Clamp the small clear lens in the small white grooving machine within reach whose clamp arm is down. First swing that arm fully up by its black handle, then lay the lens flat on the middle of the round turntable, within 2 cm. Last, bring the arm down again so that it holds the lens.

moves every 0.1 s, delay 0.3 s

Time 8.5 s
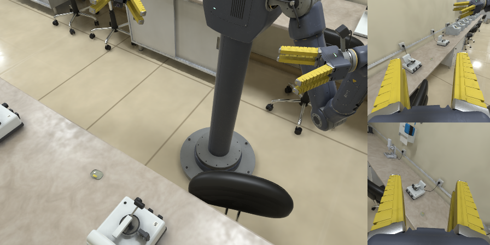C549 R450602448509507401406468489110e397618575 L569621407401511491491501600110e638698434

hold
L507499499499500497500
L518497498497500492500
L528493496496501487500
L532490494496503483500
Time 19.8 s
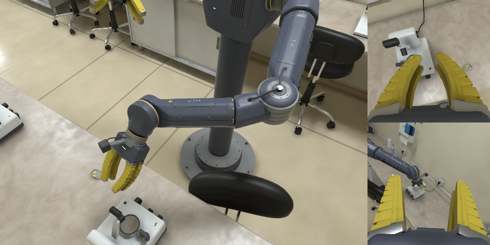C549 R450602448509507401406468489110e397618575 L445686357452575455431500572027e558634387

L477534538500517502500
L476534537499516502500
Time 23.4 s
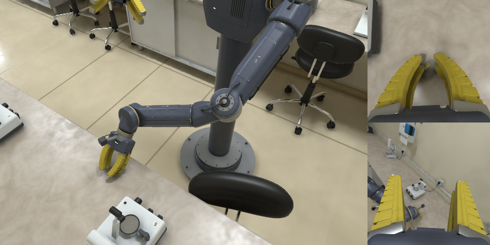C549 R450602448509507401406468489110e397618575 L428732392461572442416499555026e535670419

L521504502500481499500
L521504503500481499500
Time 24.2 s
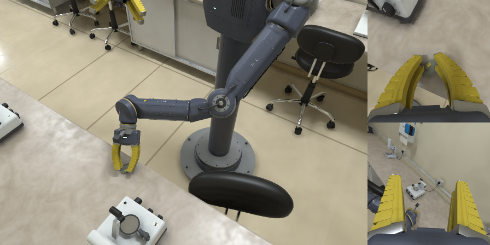C549 R450602448509507401406468489110e397618575 L443732395495572431400499506026e531678431

L512504502500485499500
L510504501500487499500
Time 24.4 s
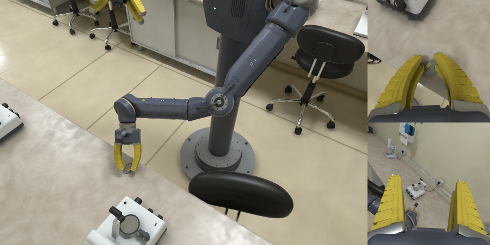C549 R450602448509507401406468489110e397618575 L446732395503572431400499495026e530678434

L507504500500492499500
L504504500500496499500
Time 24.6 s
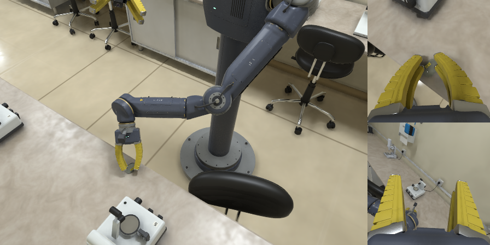C549 R450602448509507401406468489110e397618575 L448732395508572432401499487026e529679435

hold
hold
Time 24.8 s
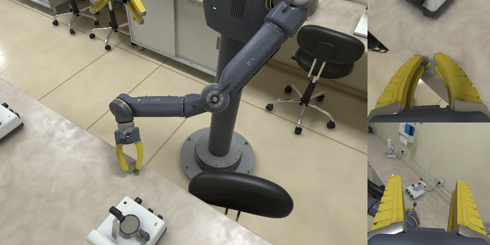C549 R450602448509507401406468489110e397618575 L449732396514572433402499478026e526678438

L506504505500498499500
L509504510500495499500
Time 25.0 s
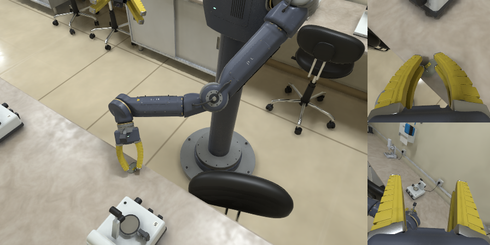C549 R450602448509507401406468489110e397618575 L449732396515572433403499477026e526678439

L511504514500494499500
L511504515500494499500
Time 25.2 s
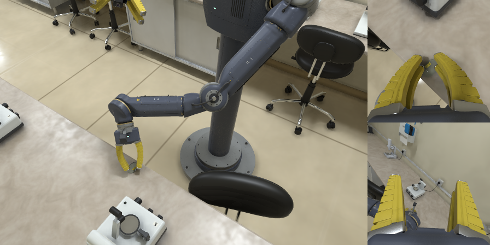C549 R450602448509507401406468489110e397618575 L450732396515572433403499477026e526678439

L511504513500495499500
L508504509500496499525
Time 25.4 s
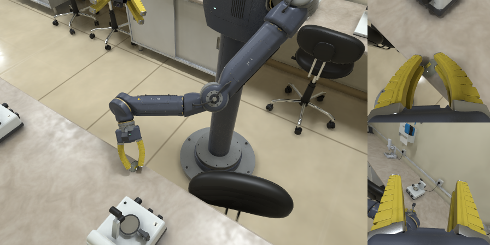C549 R450602448509507401406468489110e397618575 L452732399519572433404499472026e526680441

L505501505
L503498502501500499500
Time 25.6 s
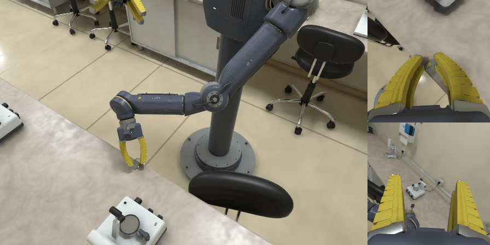C549 R450602448509507401406468489110e397618575 L454732402521572434405499469026e527682443

L501495500500507499500
L500494499500514500500
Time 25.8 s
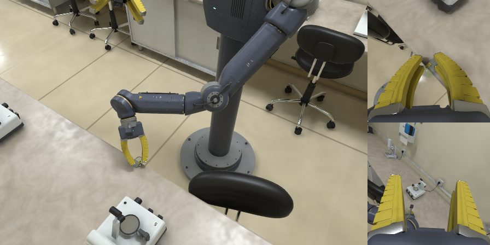C549 R450602448509507401406468489110e397618575 L454732403522572434405499467026e527683445

L499496500500517500500
L499498500499518500500e522504476
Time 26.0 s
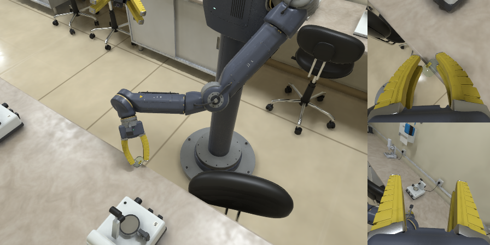C549 R450602448509507401406468489110e397618575 L455731403520572434404500471047e529684444

L498500501499518500500
L499500500500518500500
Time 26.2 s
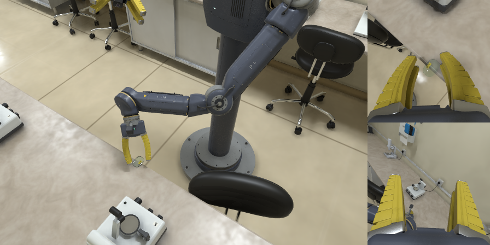C549 R450602448509507401406468489110e397618575 L455730403512572432401500483053e534686440

L499500501500518500500
L499500501500518500500
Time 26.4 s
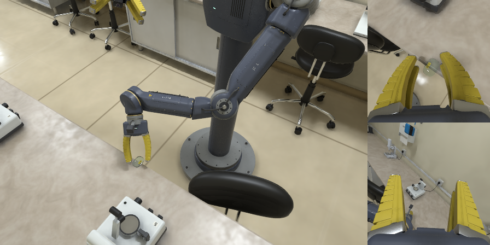C549 R450602448509507401406468489110e397618575 L454730404503571430400500496053e538687435

L499500502500518500500
L498500501500518500493
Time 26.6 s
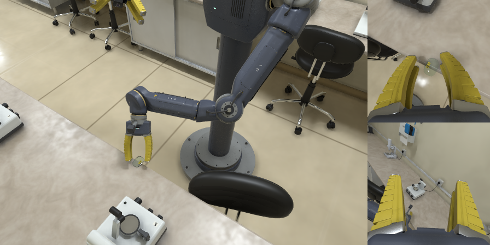C549 R450602448509507401406468489110e397618575 L454730404493571430400500509053e543686430

L498500502500518500500
L498500502500518500500
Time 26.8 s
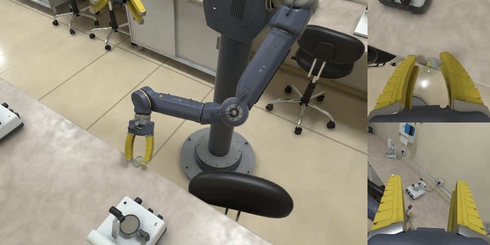C549 R450602448509507401406468489110e397618575 L454730404485571431402500522053e547686425

L498502502500518500500
L499505502501517500500
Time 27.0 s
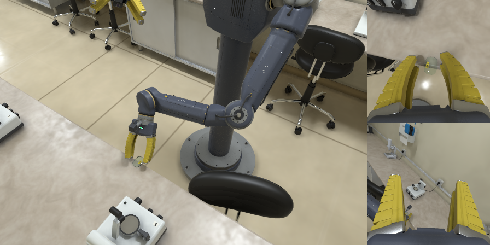C549 R450602448509507401406468489110e397618575 L453731405476571434406500534051e550684421

L500507502501511500500
L499506502
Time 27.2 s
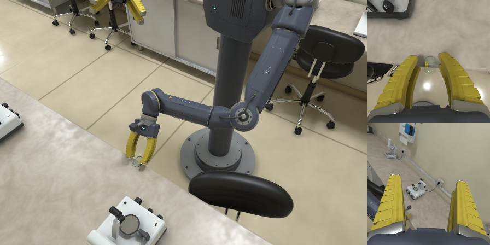C549 R450602448509507401406468489110e397618575 L453731405468570437411501546047e554682416

L499506502
L500506501
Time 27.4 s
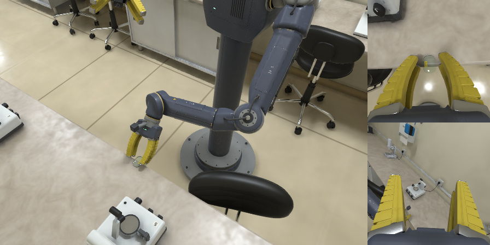C549 R450602448509507401406468489110e397618575 L453732406462571440416500554047e556680413

hold
hold
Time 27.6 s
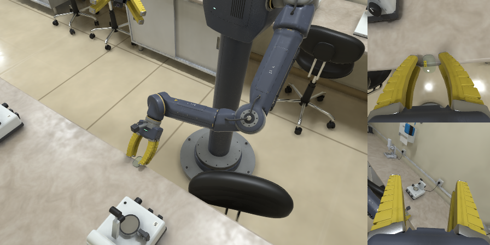C549 R450602448509507401406468489110e397618575 L453733406462571441416500555047e556681413

hold
L500500499500500500481
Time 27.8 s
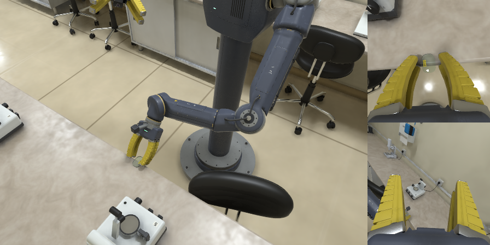C549 R450602448509507401406468489110e397618575 L453734406462571441416500555047e556681414

hold
hold
hold
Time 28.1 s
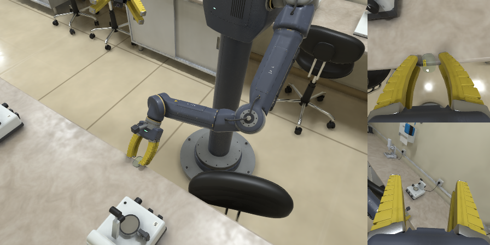C549 R450602448509507401406468489110e397618575 L453734406462571441416500555047e556681414

hold
hold
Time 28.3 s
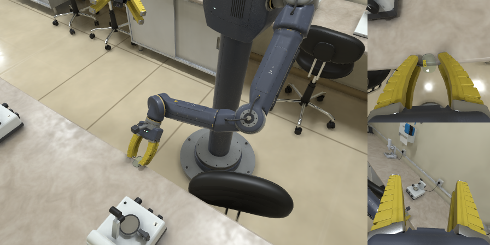C549 R450602448509507401406468489110e397618575 L453734406462571441416500555039e556681414

L499497500
L499492499500500500496
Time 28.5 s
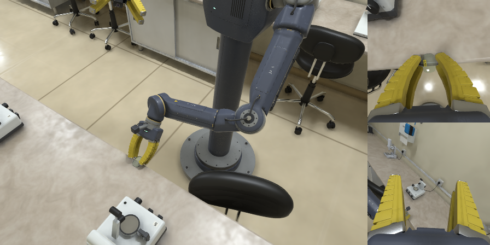C549 R450602448509507401406468489110e397618575 L453734406462571441416500555031e556681414

L498486497
L496482494
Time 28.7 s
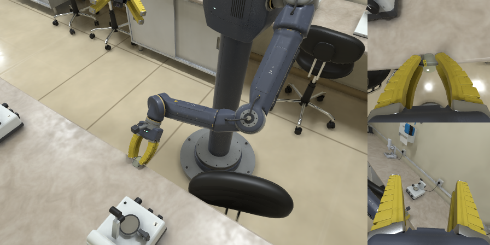C549 R450602448509507401406468489110e397618575 L453734406462571441416500555031e556681414

L494481492
L493483491
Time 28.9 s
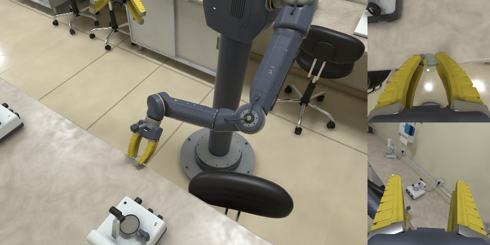C549 R450602448509507401406468489110e397618575 L452731406462571441416500555031e556680413

L495488492
hold
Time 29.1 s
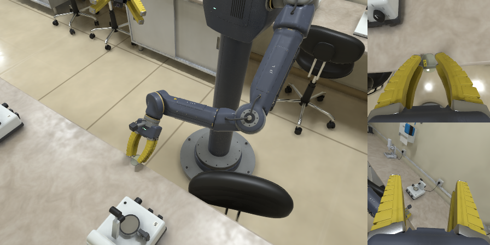C549 R450602448509507401406468489110e397618575 L451727404462571441416500555031e556678412

hold
hold
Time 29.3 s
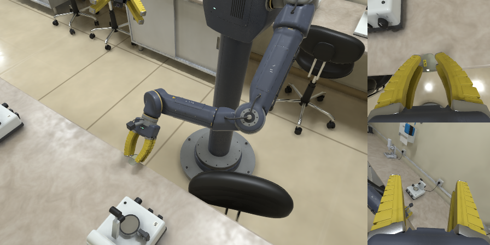C549 R450602448509507401406468489110e397618575 L450724402462571441416500555031e555677411

L500491499500499500500e498495497
L501481496500497500500
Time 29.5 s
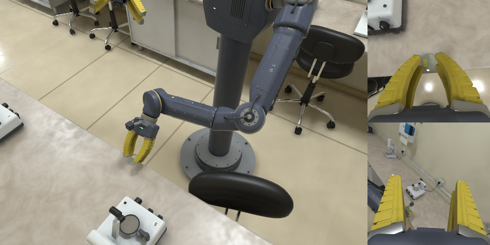C549 R450602448509507401406468489110e397618575 L450724402462571441416500555031e555677411

L502472488501495500500
L504470479502493499500
L505471469502492499500
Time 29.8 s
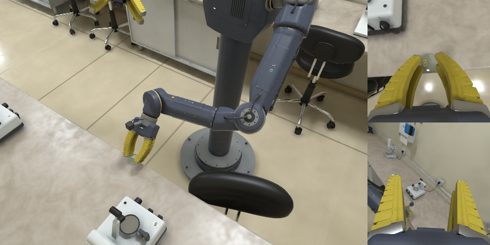C549 R450602448509507401406468489110e397618575 L450722402462571440416500554031e554675409

L506474462501490499500
L507479456501489499500
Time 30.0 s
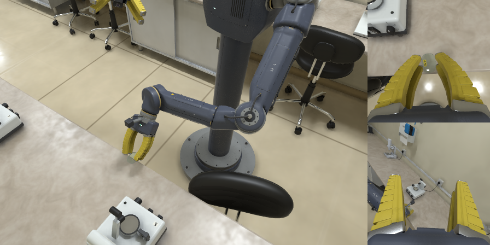C549 R450602448509507401406468489110e397618575 L451716399464571440414500551031e554673408

L507484454502489499500
L507488452502489499500
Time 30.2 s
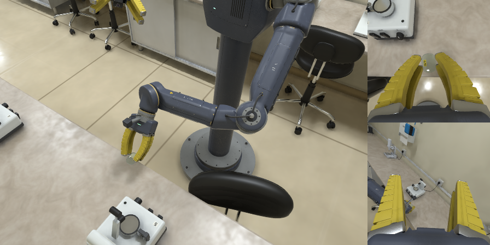C549 R450602448509507401406468489110e397618575 L452710392468573439411499545031e554670406

L507491452502490499500
L506495452502491499500
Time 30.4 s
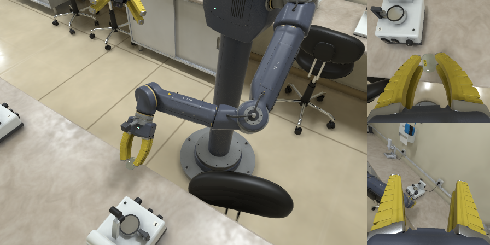C549 R450602448509507401406468489110e397618575 L454706383474573437407500538031e553667404

L505498452501492500500
L504500452500494500500
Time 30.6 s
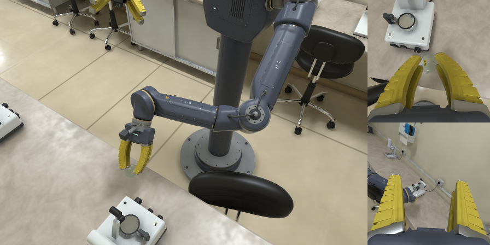C549 R450602448509507401406468489110e397618575 L455704373480575437405500530031e553663402

L503503452500497500500
L502506456
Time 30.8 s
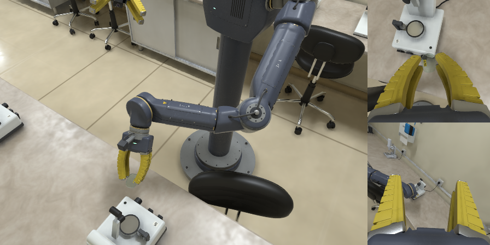C549 R450602448509507401406468489110e397618575 L457703362484576437403500524031e551660400

L500509462
L499510470
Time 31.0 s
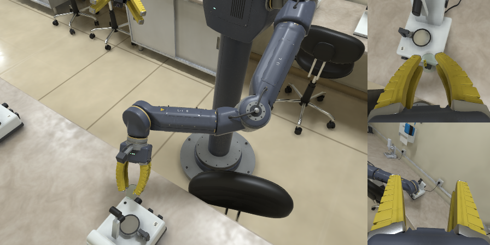C549 R450602448509507401406468489110e397618575 L457703352487576436402501520031e550657399

L498510479
L498509487
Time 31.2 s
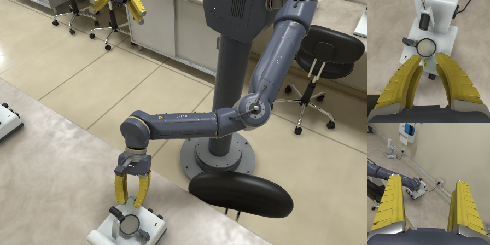C549 R450602448509507401406468489110e397618575 L458705343488576437402501520031e549655399

L498507493
L498505497
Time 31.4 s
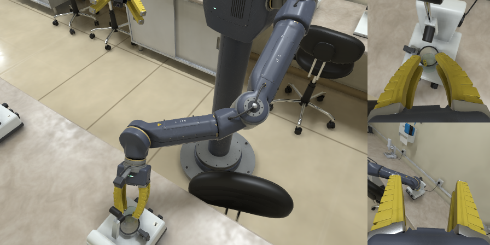C549 R450602448509507401406468489110e397618575 L458707338488576437402500520031e547654399

L499504499500500500510
L499503499500500500509
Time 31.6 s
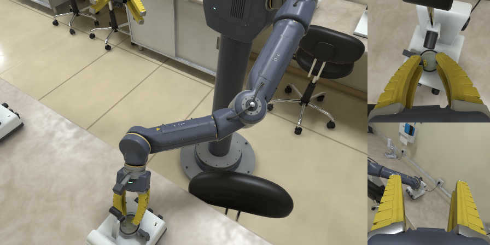C549 R450602448509507401406468489110e397618575 L457709335487576437402500520031e546654400

hold
L500500500
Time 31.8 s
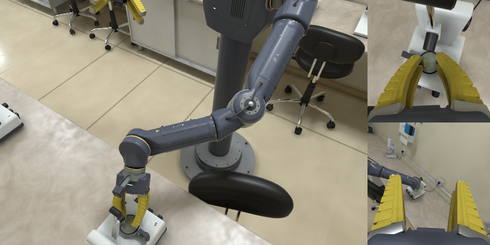C549 R450602448509507401406468489110e397618575 L457710335487576436402500520031e545654400

hold
hold
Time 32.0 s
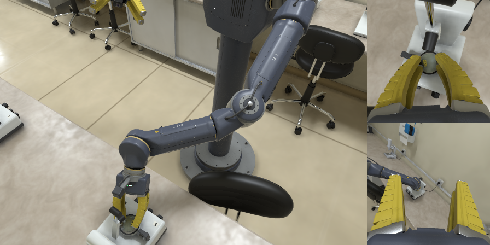C549 R450602448509507401406468489110e397618575 L457710334487576436402500520031e545654400

hold
hold
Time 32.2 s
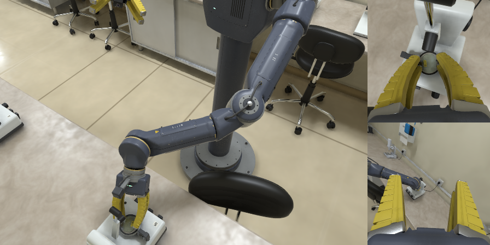C549 R450602448509507401406468489110e397618575 L457710334487576436402500520041e545654400

L502494506
L505487511
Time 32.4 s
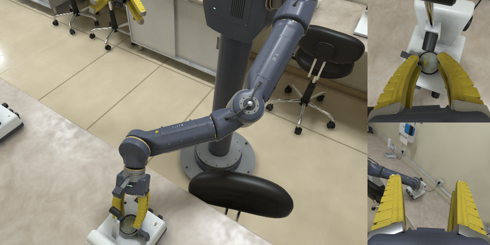C549 R450602448509507401406468489110e397618575 L457710334487576436402500520041e545654400

L507477513500503500500
L507470512500507500504
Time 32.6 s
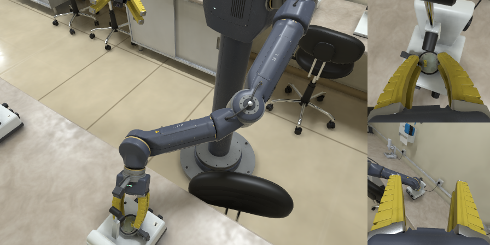C549 R450602448509507401406468489110e397618575 L457709335487576436402500520041e546654400

L505462508501511500500
L503458504501515499508e524481480
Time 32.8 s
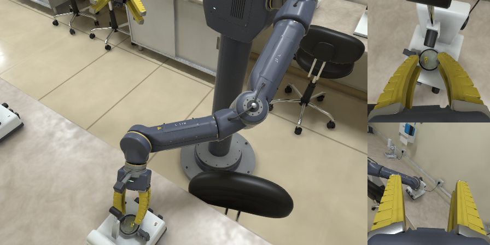C549 R450602448509507401406468489110e397618575 L458706338487576436402500521041e548654399

L500457497501517499500
L498458492501517500504
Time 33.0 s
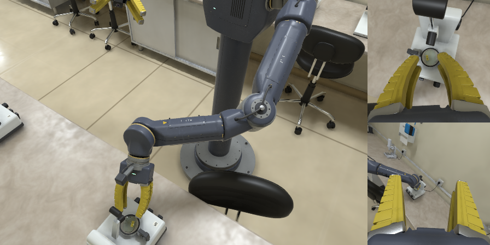C549 R450602448509507401406468489110e397618575 L460698340481576438404500529041e555653395

L495462487501515500500
L492468486500512500500
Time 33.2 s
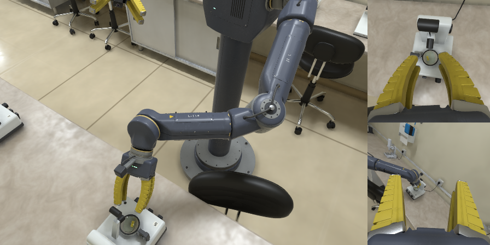C549 R450602448509507401406468489110e397618575 L460691340476576440407500537050e558651393

L491476486500507500500
L492484488
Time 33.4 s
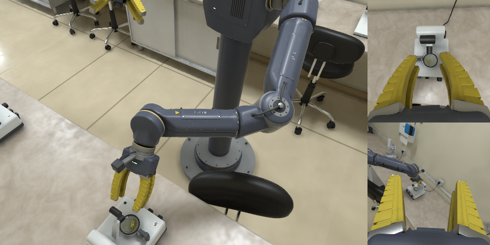C549 R450602448509507401406468489110e397618575 L459681338468577444413500550051e562643388

L495493493
L498497497
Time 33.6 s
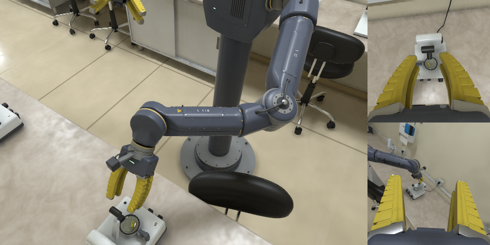C549 R450602448509507401406468489110e397618575 L457675335465577446417500555051e561640387

hold
hold
